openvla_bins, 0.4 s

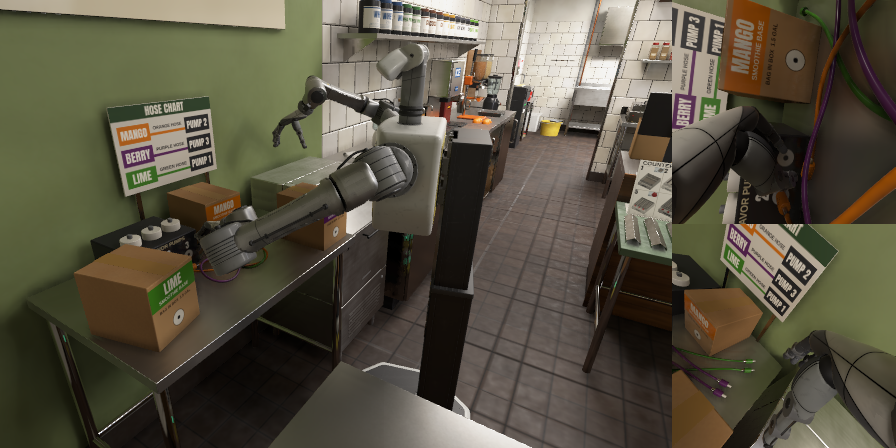R -188 -322 1618, -1 91 41, -96 -13 25, 104, tips 9 -10 133, 25 112 135, 7 113 135, -11 113 131. L -459 95 1351, -65 76 9, 47 49 -74, 17, tips 15 -27 134, 16 -74 135, 7 -47 80, -11 -43 71. Base. Camera 709, 2 -91 -41

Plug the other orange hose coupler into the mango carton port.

128 128 128 128 128 128 255 128 128 128 128 128 128 128 128 128 128 128 128 121 153 141 128 128 128 42 128 128 128 128 128 128 128 128 128 128 128 128 128 128 128
